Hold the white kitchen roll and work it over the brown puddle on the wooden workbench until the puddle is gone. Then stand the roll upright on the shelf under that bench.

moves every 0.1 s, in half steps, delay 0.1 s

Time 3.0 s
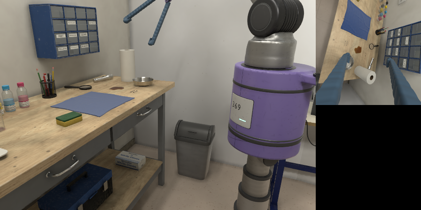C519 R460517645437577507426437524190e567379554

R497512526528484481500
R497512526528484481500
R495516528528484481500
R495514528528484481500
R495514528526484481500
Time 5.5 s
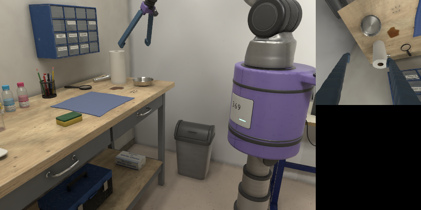C519 R451538676463580548421500439190e544390556

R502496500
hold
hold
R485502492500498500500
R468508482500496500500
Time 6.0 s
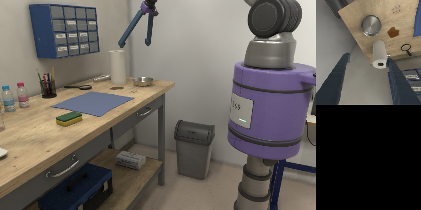C519 R451538676463580548421500439190e544390556

R447516472500494500500
R432520464500492500500
R427532472500490500500
R429546486500492502495
R441558509500496502500
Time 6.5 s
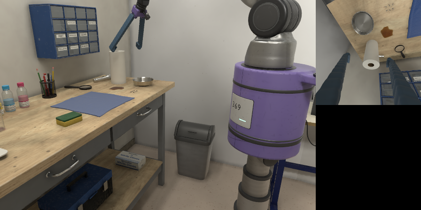C519 R433546669461580545425500433190e533397557

R455564525500498502492
R462566534
R465566538502498502492
R468562535
R470556531502500502486
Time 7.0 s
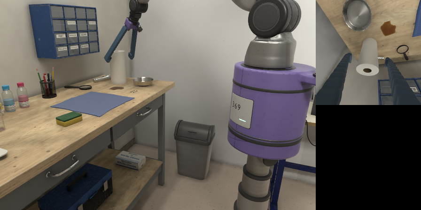C519 R422563677460581544426500433174e524412566

R475548529
R481540524504500502490
R486530519
R488522515
R493512509
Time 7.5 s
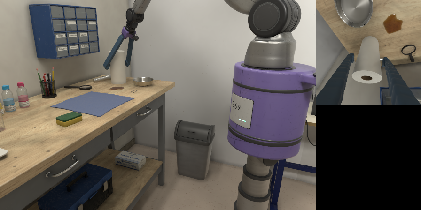C519 R416576683460580544426501433150e518426572

R500502504500500502500
hold
R502498498500500500460
R500498498500500500460
R500498498500500500460
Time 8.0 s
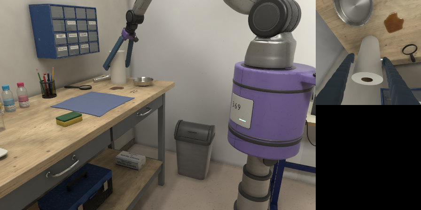C519 R416577684460580544426500433141e517428573

R502498500500500500460
R500498500500500500490
R500498500500500500490
R502496500500500500490
R502486502500500500490
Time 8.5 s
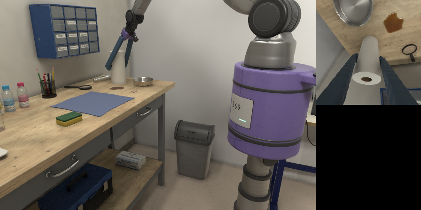C519 R416577684460580544426500433106e517428573

R500472502500500500490
R500454500500500500490
R502442498500500500490
R503440492500498500490
R501448488500498500490
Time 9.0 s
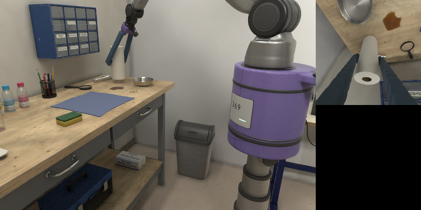C519 R416567684460580544426500433096e519423571

R502462484500500500490
R502478482500500500490
R501488490500500500490
R502496498498500500490
hold
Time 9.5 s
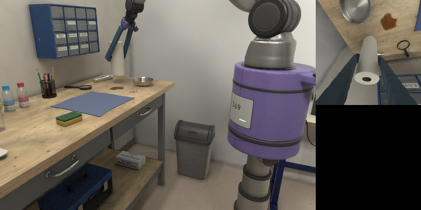C519 R416560680459580544427500432091e521416567

hold
R504496480502498500500
R507498460
R507498436500496500500
R507498418498494498500
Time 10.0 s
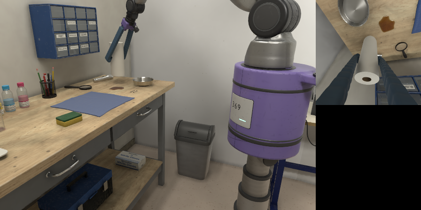C519 R417561675458579545427500431091e522414565

R509502406496494498500
R509502404496492498500
R508508408496492498500
R510514413496494498500
R506528432498496498500
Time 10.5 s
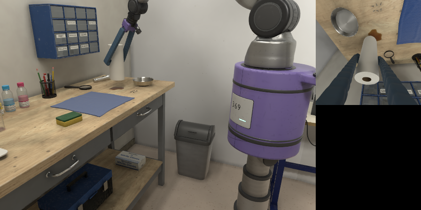C519 R420563647455579541432500426091e523402553

R503546454498496498500
R499552474
R498544484498498498500
R501530488
R505522489
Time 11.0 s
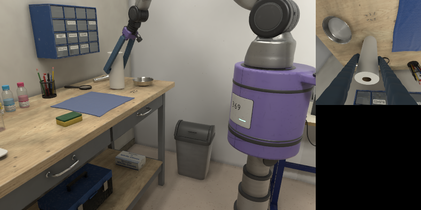C519 R420576640455580540434500425091e519406554

R514510481
R529504479
R534504500500502500500
R532504524498504500500
R514504538
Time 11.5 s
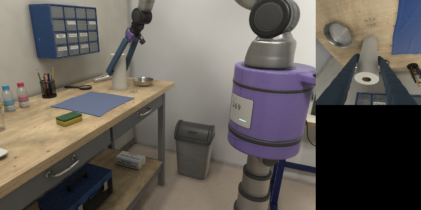C519 R425576638455580540433500426091e520405553

R495504544500502500500
R476504537
R463504526
R457504509502498502500
R457504491502496502500
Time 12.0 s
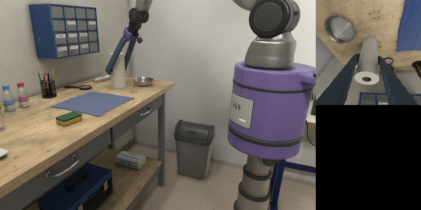C519 R420577647457581540432500426091e519409557

R463504474502494502500
R474504463502494502500
R493504455
R507504453500496500500
R521504456498498500500
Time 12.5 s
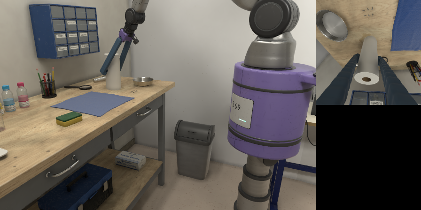C519 R414576639454580539436500423091e516409554

R536504468
R544504485498502500500
R546504501498504500500
R540506519498506498500
R532506534498506498500
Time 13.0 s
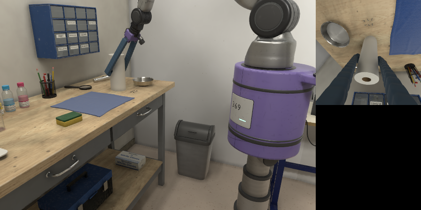C519 R424576635454580540435500424091e519404552

R517504544498506500500
R501504548
R483504540
R470502531
R470490517
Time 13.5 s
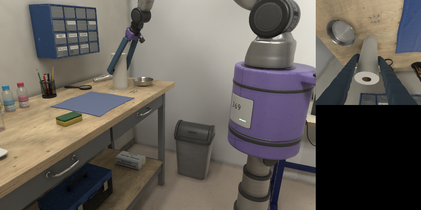C519 R424577645457581540432500426091e520407557

R476474501502498502500
R489450489
R500432484
R504422484
R503414488500498500500
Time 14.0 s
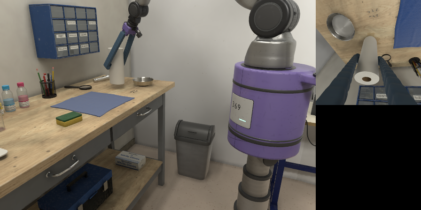C519 R420566645455580540433500426091e522403553

R503412490
R507412491
R505410491
R505410491
R505410493
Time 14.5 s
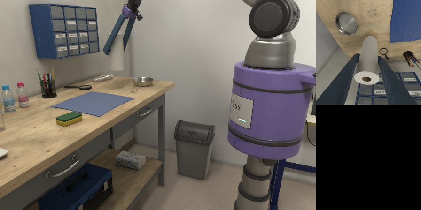C519 R421542642455580540434500425091e531390544

R505410493
R507412491
R507412491
R505414493
R505420493
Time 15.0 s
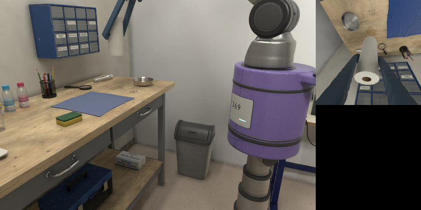C519 R422518639455580540434500425091e540380536

R503440494500498500500
R502458496
R502478500500500500500
hold
hold
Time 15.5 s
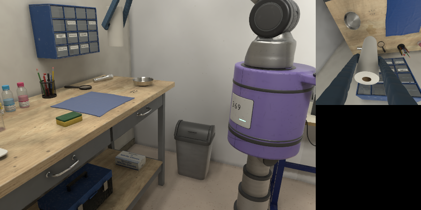C519 R423506638455580539434500425091e544376531

hold
R516502498500502500500
R534512498
R557524496498504498500
R573532494496506496500
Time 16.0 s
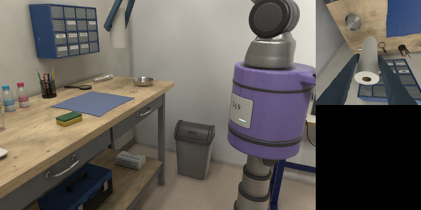C519 R428509638455580540433500426091e546375531

R584538491495506493500
R588542490495508493500
R588544488495508493500
R588544486495508493500
R586546486495508493500
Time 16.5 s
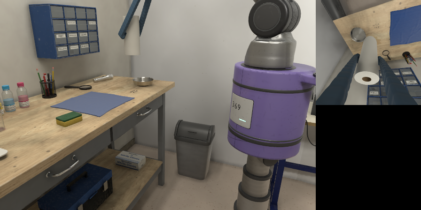C519 R451521635460582541428500430091e554371530

R587546482495508493500
R587546480495508493500
R585548479495506493500
R581552479495506493500
R581554475494508495500
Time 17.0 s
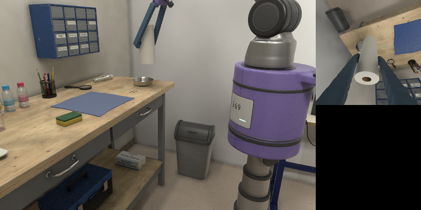C519 R474535631466585540424500435091e560369529

R580552471494508495500
R578552473494506495500
R569552476494506495500
R561548479494506495500
R548534485
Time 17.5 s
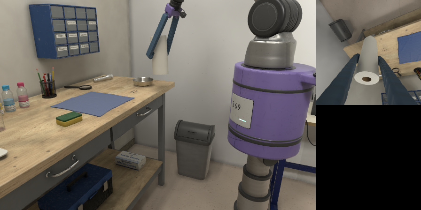C519 R495551623470587539420500440091e563369533

R531522493
R516510498498502498500
hold
hold
hold
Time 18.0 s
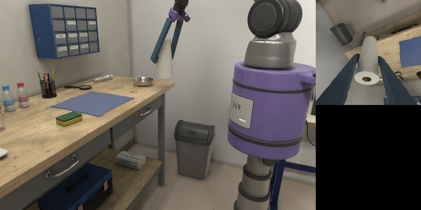C519 R499555622472588539419500441091e563370534

R502496500
hold
R507504495
R515518488
R525534479498502500500
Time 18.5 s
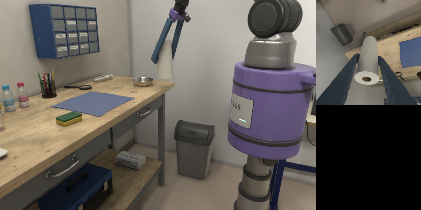C519 R500556621472588539419500441091e563370534

R536552468
R543568461496502498500
R539578458
R533584459496502496500
R526588465
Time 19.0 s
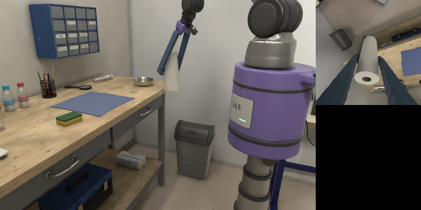C519 R510574612473588538418500443091e558376543

R520594466498500498500
R514594469500498500500
R507594471
R505592472500498502500
R503590476
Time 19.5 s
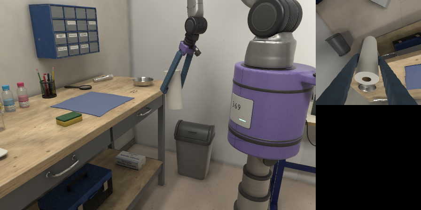C519 R514604603473588539419501442091e539402567

R501588478500498502500
R499588478502496502500
R497588477
R496588479502496502500
R494590479502496502500
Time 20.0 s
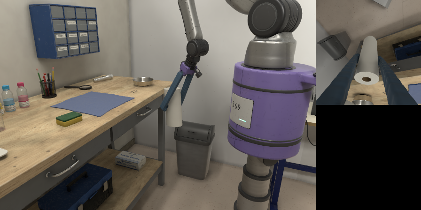C519 R513627597471587539420500440091e526428581

R492590483502496502500
R488594483502496502500
R486594482504496502500
R480596484504494502500
R475594487502494502500
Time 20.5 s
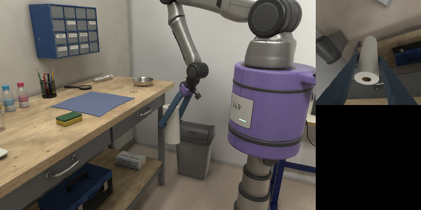C519 R510654592467585540423500437091e514464589

R469592490502494502500
R465590490500494502500
R458588493500492502500
R454588495500492500500
R450584494500492500500
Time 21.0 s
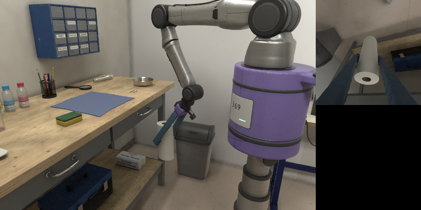C519 R499683590463584539427500432091e503498585

R446582494500492500500
R444582494500492502500
R442578495500490502500
R446572494500490500500
R452562495500492500500
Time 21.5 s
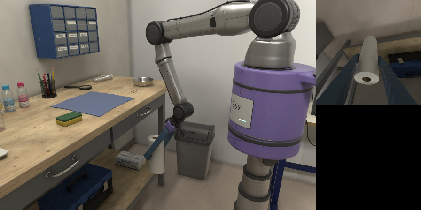C519 R484704588460584537432500426091e498514577

R462546494500496502500
R476528497500498502500
R488512499
hold
hold
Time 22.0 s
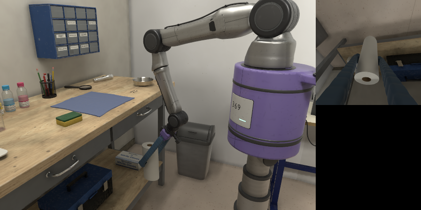C519 R477714587458583536435500424091e495523572

hold
R489504511
R475512521502498502500
R464520532
R453526543502500502500
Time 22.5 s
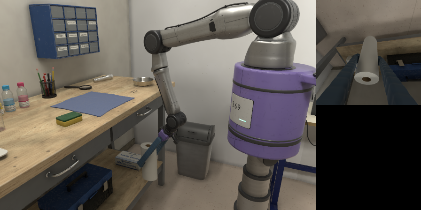C519 R473717591457583537435500424091e495525572

R446530548502500502500
R444530548502500502500
R446530546502500502500
R448530546502500502500
R451530545502500502500
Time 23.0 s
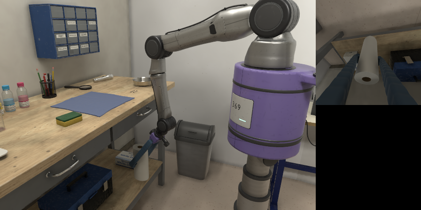C519 R456727605456581538435500424091e497533571

R457530537502500502500
R466530530
R477532522502500502500
R484530514
R491528507
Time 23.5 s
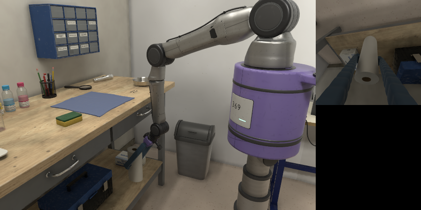C519 R448736612455580538435500424091e499541570

R498522502
R500518500
hold
hold
hold
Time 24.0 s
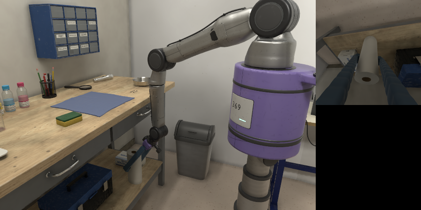C519 R447740613455580539435501424091e500547568

R502504500500500502540
R502504502500500502540
R500502502500500502540
R500496500500500502538
hold
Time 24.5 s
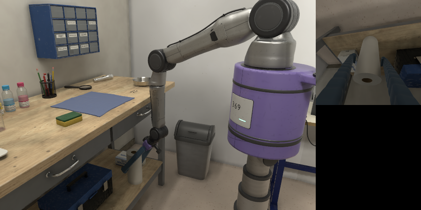C519 R447741613454580539435500424137e501548568

hold
R509494495
R520488484
R531480471
R545474459
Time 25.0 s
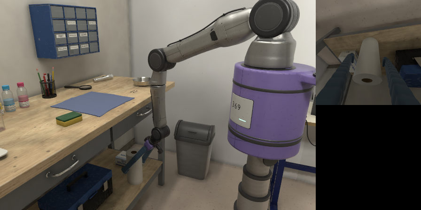C519 R450740611454580539435500424150e501547568

R556468452500500500506
R562464447498500500500
R563460445496500498516
R565456443496500496500
R563456445496500496514
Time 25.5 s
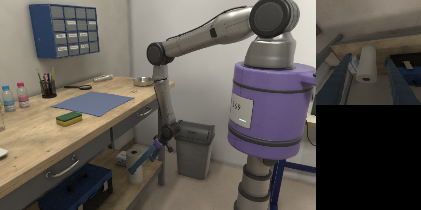C519 R466730597455581538435500424171e499539570

R558458450494500495500
R547464459494500495506
R531474471
R520486484498500498500
R509492495
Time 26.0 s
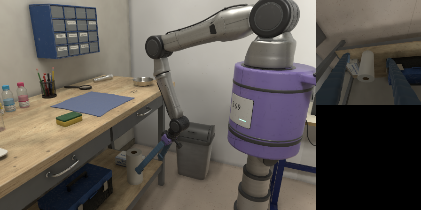C519 R479721586458584535435499424190e497531572

hold
R500498500
hold
hold
hold
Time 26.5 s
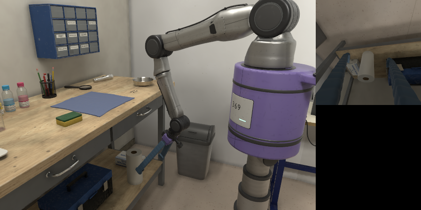C519 R480721585458584535435499424190e497530572

R498498500
hold
hold
hold
hold
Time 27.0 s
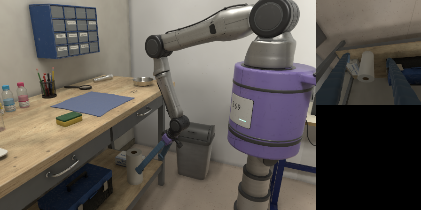C519 R479721585458584535435499424190e497530572

hold
hold
hold
hold
hold
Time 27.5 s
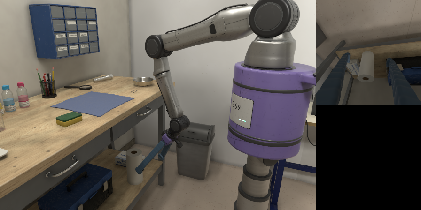C519 R479721585458584535435499424190e497530572

hold
hold
hold
hold
hold
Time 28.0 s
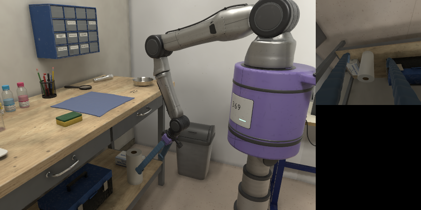C519 R479721585458584535435499424190e497530572

hold
hold
hold
hold
hold
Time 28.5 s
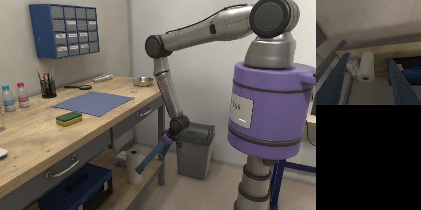C519 R479721585458584535435499424190e497530572

done
